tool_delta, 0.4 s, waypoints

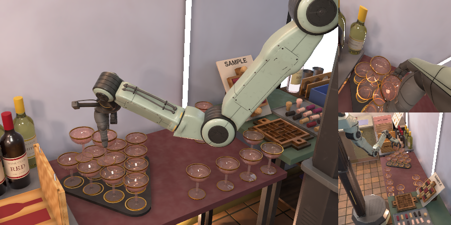R -213 654 1121, 0 100 0, -19 0 98, 78, tips 19 7 149, 31 104 150, 8 104 150, -13 51 67. Base. Camera 1638, 1 45 89, 100 -2 0

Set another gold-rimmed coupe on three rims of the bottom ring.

R504503514500500500485t501513500i499494500m500492499r500500500 B500500501
